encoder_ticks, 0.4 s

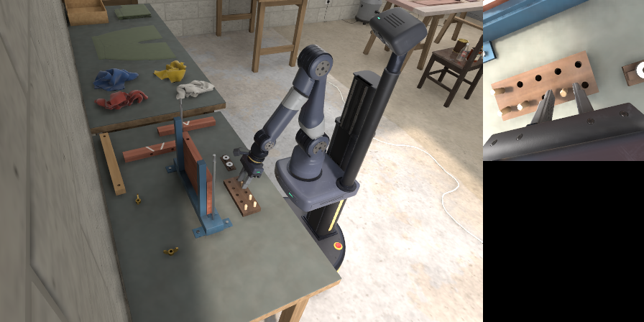R joints 1 17 131 -2 12 2, 370 -8 801, 35 -1 -94, -3 -100 0, 36. Torso joints 400. Base. Camera 841 846 1789, -35 -66 -67, -91 41 7
2063,2245,3535,2029,2182,2072,36,400,0,0,2048

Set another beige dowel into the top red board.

2064,2248,3534,2030,2180,2070,0,400,0,0,2048
